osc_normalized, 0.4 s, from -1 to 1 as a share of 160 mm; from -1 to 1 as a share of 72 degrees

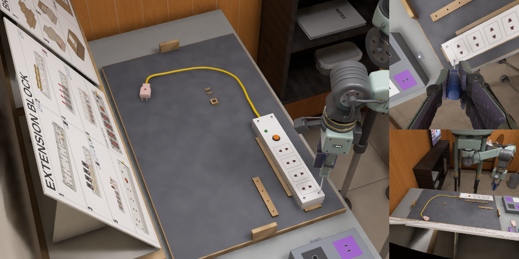R 519 248 153, 3 0 -100, -39 -92 -1, 14. Base. Camera 972 861 1124, -17 -63 -76, -96 28 -2

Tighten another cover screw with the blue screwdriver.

[-0.008, -0.008, 0.000, -0.005, 0.004, -0.697, 0.91, 0.000, 0.000, 0.000]
